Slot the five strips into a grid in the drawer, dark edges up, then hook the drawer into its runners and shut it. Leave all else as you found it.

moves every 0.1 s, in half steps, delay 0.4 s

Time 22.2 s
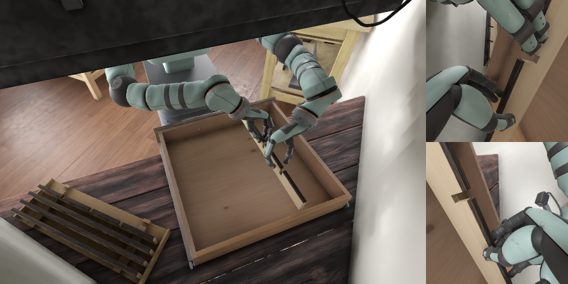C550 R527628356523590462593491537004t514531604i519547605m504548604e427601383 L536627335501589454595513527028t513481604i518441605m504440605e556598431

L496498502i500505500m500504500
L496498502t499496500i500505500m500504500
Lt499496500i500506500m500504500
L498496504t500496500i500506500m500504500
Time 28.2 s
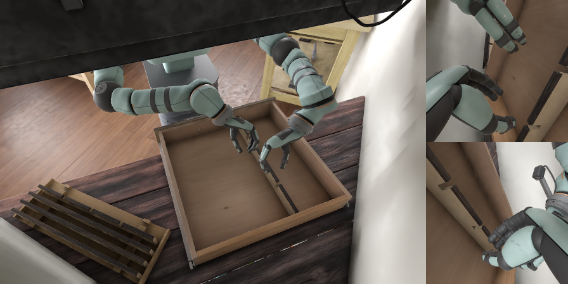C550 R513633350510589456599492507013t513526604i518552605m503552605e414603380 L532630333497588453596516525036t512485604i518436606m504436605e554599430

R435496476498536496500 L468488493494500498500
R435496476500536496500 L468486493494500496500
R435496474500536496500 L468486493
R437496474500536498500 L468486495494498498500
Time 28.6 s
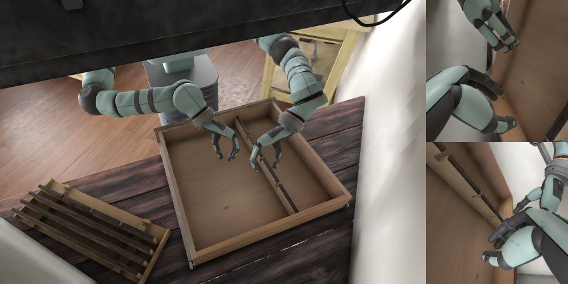C550 R498632344502589454597488480013t513526604i518552605m503552605e403605380 L526627331500586450596515525036t512485604i518436606m504436605e553599429

R437498476500536498500 L468486495494498496500
R437496476500538500500 L468488495494500496500
R437496476500538500500 L468486493494500498500
R439496474500536498500 L468486493494498498500
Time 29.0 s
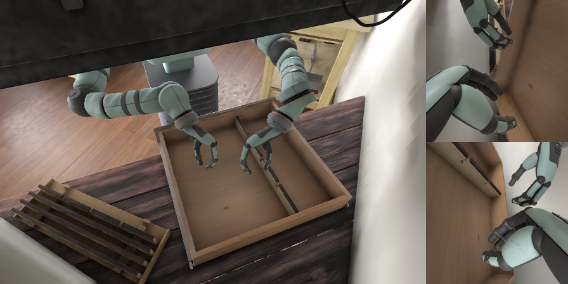C550 R483632338492589455587484454014t513526604i518552605m503552605e394607380 L519625329501585447596514524036t512485604i518436606m504436605e550598427

R439496476500536498500 L470486493494498496500
R439496476500536500500 L470486495494500496500
R439496474500536500500 L470488495494500498500
R439496474500536500500 L474490495e484490490
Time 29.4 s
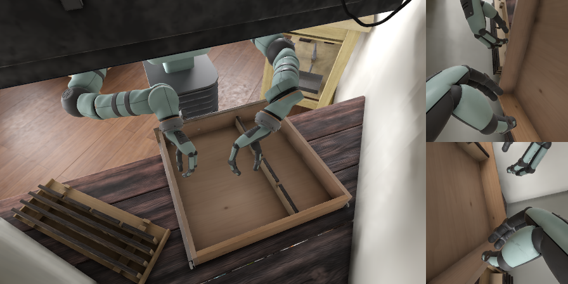C550 R469632332481589459571484431014t513526604i518552605m503552605e389608381 L512623327504582443596513524036t512485604i518436606m504436605e548598426

R437496476500536500500e492496500 L480490497496500498500
R439496476500536500500e494494500 L488492500
R439496474500536500500e498498500
R439498476500536500500
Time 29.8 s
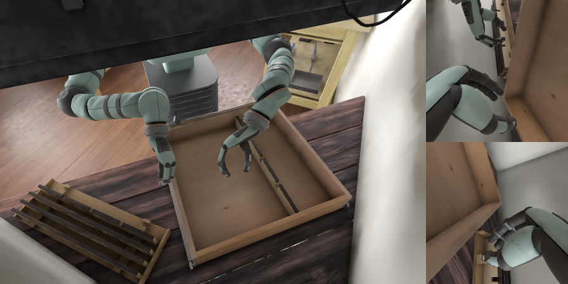C550 R455632326472590466549483415014t513526604i518552605m503552605e386609382 L505620324506579439596511525036t512485604i518436606m504436605e545597424

R439500476500536498500
R439502476502536498500
R439504476502536498500
R441506476502536500500
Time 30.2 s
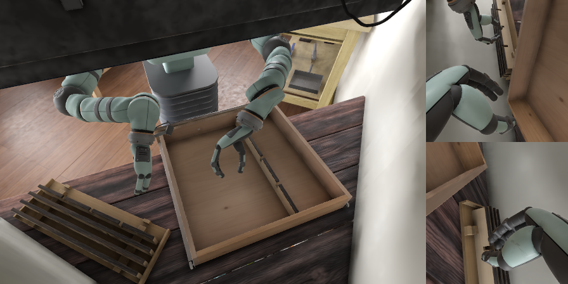C550 R441632320464590475524483404014t513526604i518552605m503552605e383608383 L502620323507578438596511525036t512485604i518436606m504436605e544595423

R441504476502536500500e512492494 L500496504
R447504480502532498500
R455502483502526498500
R468502489502518500500
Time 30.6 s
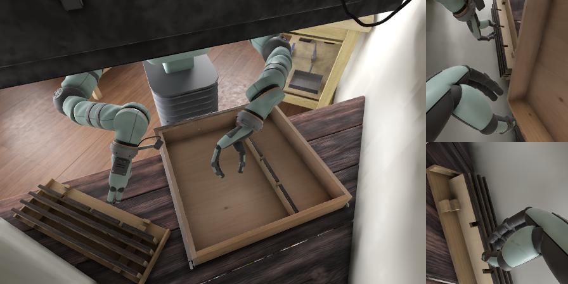C550 R427634314461591487496485401014t513526604i518552605m503552605e383609383 L502620323507578438596511525036t512485604i518436606m504436605e544595423

R482498495500512500500
R494496500
R498496502
hold
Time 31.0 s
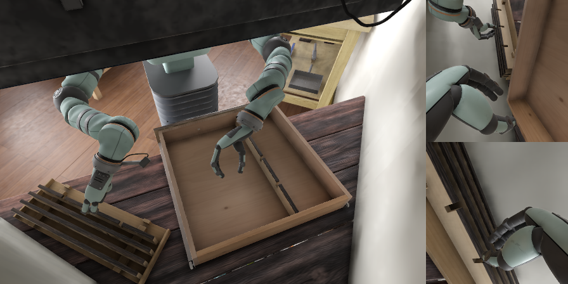C550 R415635309460592499472487405014t513526604i518552605m503552605e384608382 L502620323507578438596511525036t512485604i518436606m504436605e544595423

hold
hold
hold
R504496504 L502496504
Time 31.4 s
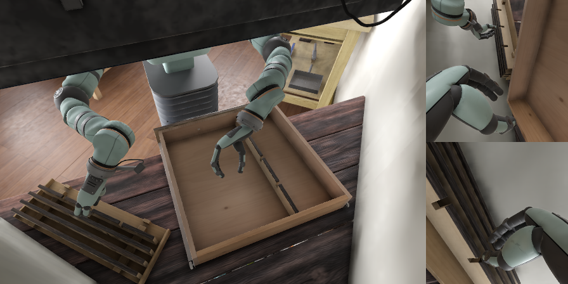C550 R413636308461592502467487406014t513526604i518552605m503552605e384607382 L502620323507578438596511525036t512485604i518436606m504436605e544595423

R504494506 L504496504
hold
R502496504
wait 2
R500502502
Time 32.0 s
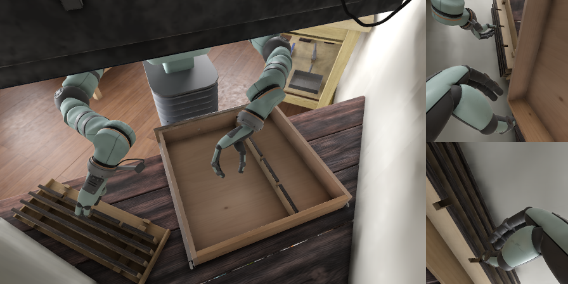C550 R413636308460592501467487406014t513526604i518552605m503552605e385607382 L503619323507578438596511525036t512485604i518436606m504436605e544595423

R500510502
R500518504
R500520504
R500520502500502500500
R500518502
R500514504
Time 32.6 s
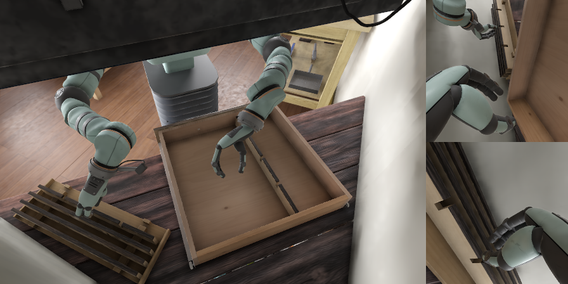C550 R413637308461592501467487406014t513526604i518552605m503552605e385608382 L503620323507578438596511525036t512485604i518436606m504436605e544595423

R502510506
hold
hold
Rt500503500i500499501m500497500
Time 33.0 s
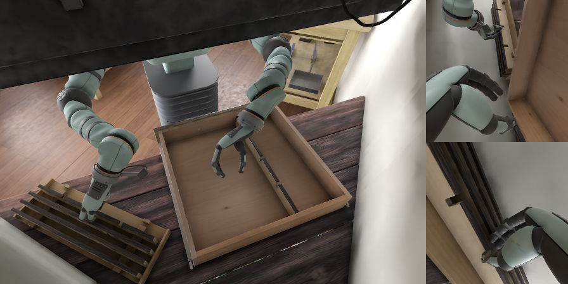C550 R413642308460592502466487407014t513526604i518552605m503552605e385610383 L503620323507578438596511525036t512485604i518436606m504436605e544595423

Rt500505500i500497501m500495500
Rt500505500i500496500m500495500 L500498504
Rt500505500i500494500m501494500
R498500504500500500500t500500499i500494500m501499500
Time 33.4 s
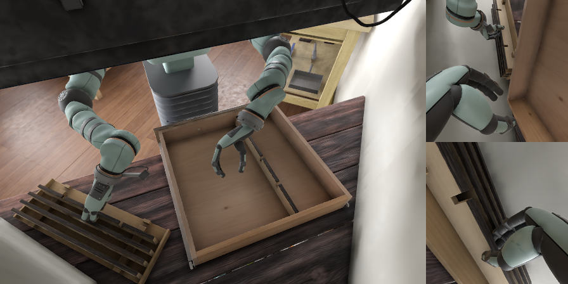C550 R413644308460592502466487407013t513526604i518552605m503552605e385611383 L503619323507578438596511525036t512485604i518436606m504436605e544595423

Rt500504499i500498499m501498499
Rt501512496i499494497m500496498
R500500502t502520493i499490495m500494497
Rt502522491i499488495m500494497
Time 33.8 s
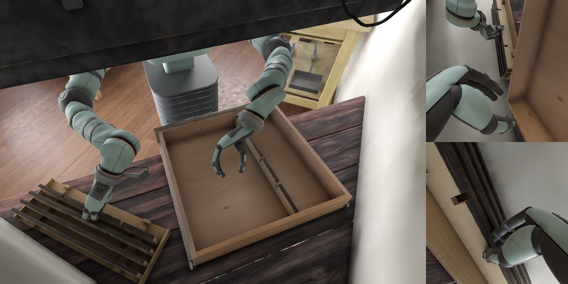C550 R413644308460592502466487407006t513529605i518549606m503548606e385611383 L503620324507578438596511525036t512485604i518436606m504436605e544595424

R498492502m501493497
R498482502i500487495
R500468502t502517493i500489495
R500456504t501514495i499491496m500494497
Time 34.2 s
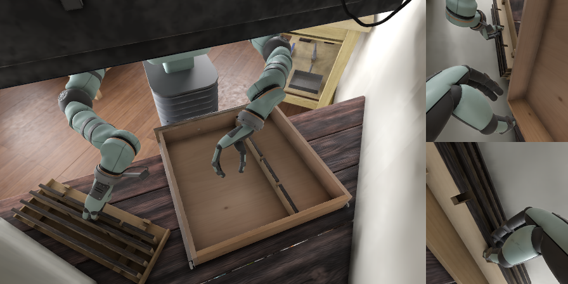C550 R413644308460592501466487407004t513530605i517547605m503548605e385611383 L503620324507578438596511525036t512485604i518436606m504436605e544595424

R500446506e502476492
R502444506t501516494i499490496m500493497
R502456504t501518493i500488495
R500472502t502520492i500487495m500492497
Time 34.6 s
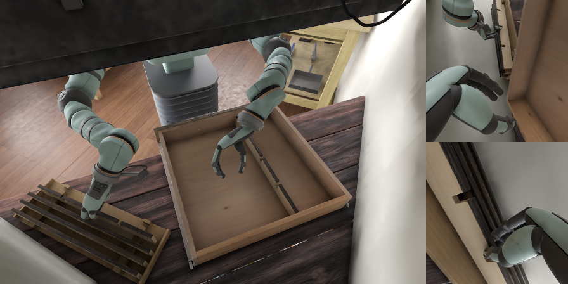C550 R413641308460592502466487407004t513532604i519548605m504548606e385610383 L503620323507578438596511525036t512485604i518436606m504436605e544595424

R500486502
R500492504m501492496
L500496504
hold
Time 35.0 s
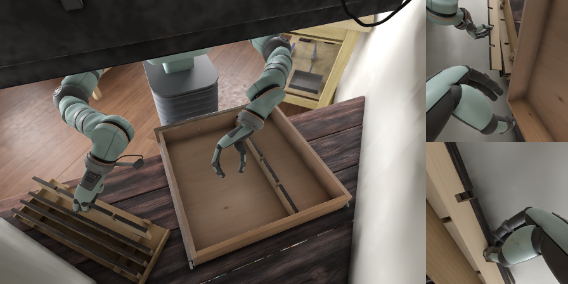C550 R413631308460592501466487407004t513531604i518548605m503548606e385606381 L503620323507578438596511525036t512485604i518436606m504436605e544595424

hold
R504492510498498502500
R511488520498496506500
R521484535496494510500
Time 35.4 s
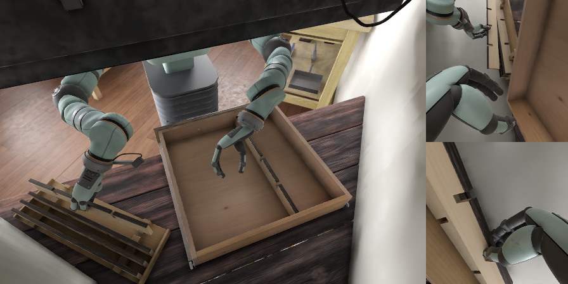C550 R413630308460592502466487407003t513531604i519547605m504548606e385605381 L503620323507578438596511525036t512485604i518436606m504436605e544595424

R529482545496488512500
R537482547496480510500
R543486543496472508500
R543492535496466504500
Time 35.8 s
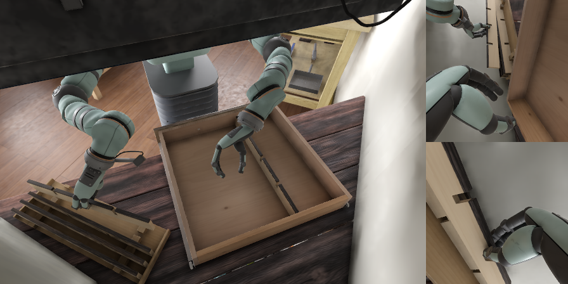C550 R414629310459591500468486406004t513531604i519547605m504548606e385606381 L503620323507578438596511525036t512485604i518436606m504436605e544595423

R543494525498464500500
R541496521498464500500e482488501
R541496521498464500500e482488503
R541496521500462498500e484492502
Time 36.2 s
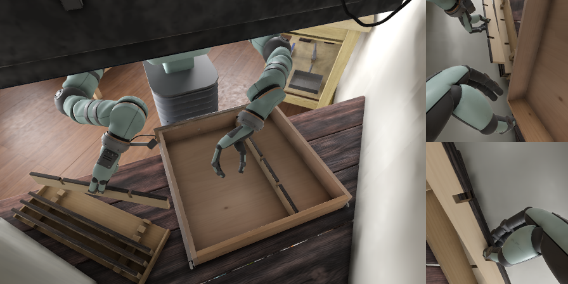C550 R421626318453588490483480403003t513531604i519547605m504548606e383609383 L503620323507578438596511525036t512485604i518436606m504436605e544595423

R541496519498462498500e484494504
R541498519498464498500e486496502
R541496519498464498500e488494502
R541496521498462498500
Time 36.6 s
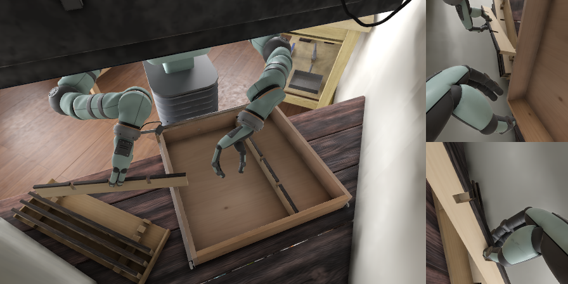C550 R431626322457587476511478403004t513531604i519547605m504548606e379608383 L503620323507578438596511525036t512485604i518436606m504436605e544595423

R539494519498462498500
R539496519498464498500
R539496519498464498500
R539496519500464498500
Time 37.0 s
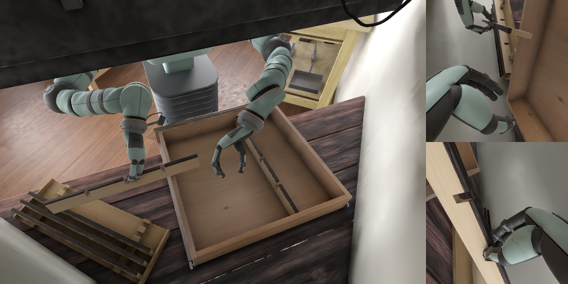C550 R440626325467587464537477410004t513531604i519547605m504548606e376606384 L503620323507578438596511525036t512485604i518436606m504436605e544595423

R539496517498462498500t503520492
R541496517498462498500
R539498519498464498500
R539498519498464498500
